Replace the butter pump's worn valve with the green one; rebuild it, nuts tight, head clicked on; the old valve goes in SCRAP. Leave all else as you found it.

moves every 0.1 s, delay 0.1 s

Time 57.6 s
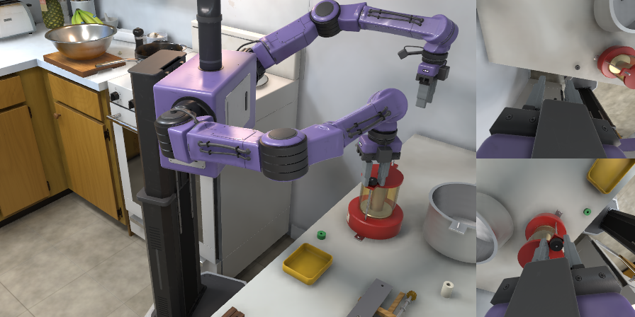C530 R587667501500600500401500516032e522614448 L640642572500600500435500424040e570589618

R499500500500575500500
R499500500500575500500
R500500500499575500500e501514500
R500500500499575500500
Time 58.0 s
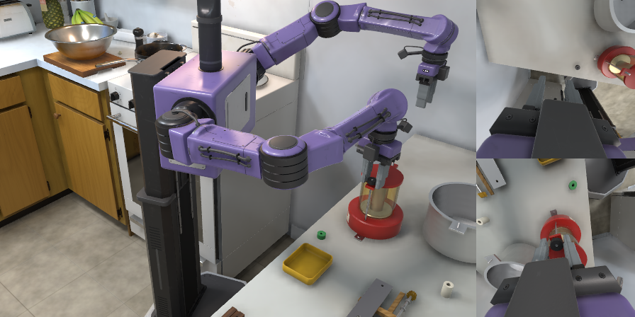C530 R587666501500600500450500586032e522619448 L640642572500600500435500424040e570590618

R500500500499575500500
R500500500500575500500
R500500500500575500500e501517501 Le500499500
R499500500500574500500
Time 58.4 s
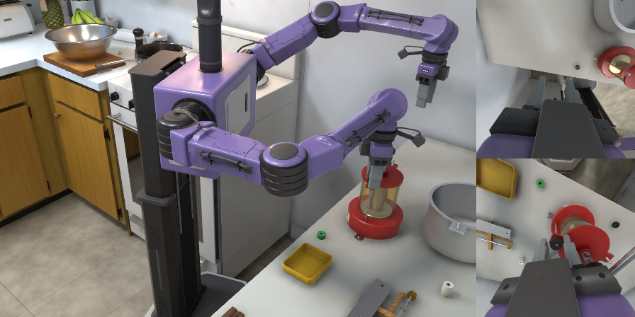C530 R587667501500600500535500594032e523624448 L640642572500600500435500424040e570590617

R499500500500574500500
R500500500499575500500
R500500500499575500500
R500500501500575500500e502520506
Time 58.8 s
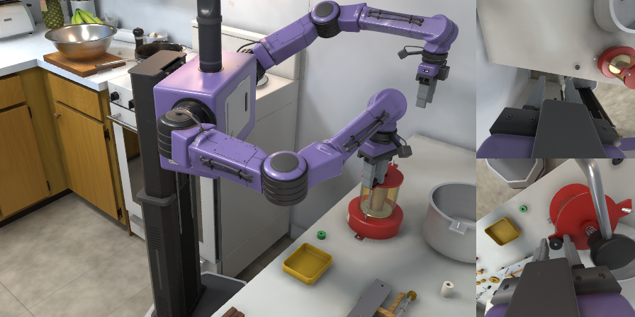C530 R587666501500600500594500533032e523629449 L640642572500600500435500424040e570590617

R500500500500575500500
R500501500500575500500
R500501500500575500500
R500500500500574500500
